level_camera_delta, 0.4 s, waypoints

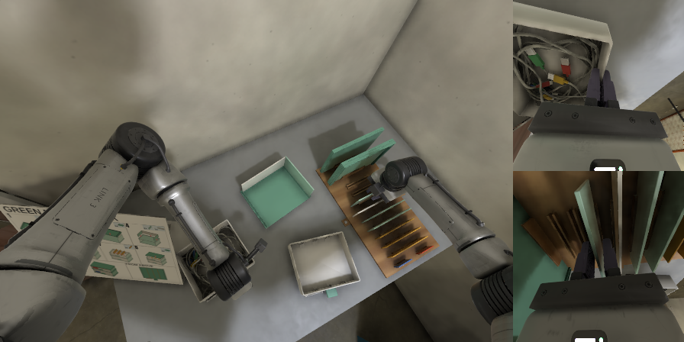R 400 749 258, 0 100 0, 44 0 -90, 17. L -57 718 1, 1 100 0, 57 0 -82, 3. Base. Head 17 66. Camera 815, 0 91 41, 100 0 0

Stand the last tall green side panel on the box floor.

R501500501500500500483 L500499500500500500498 B500500500
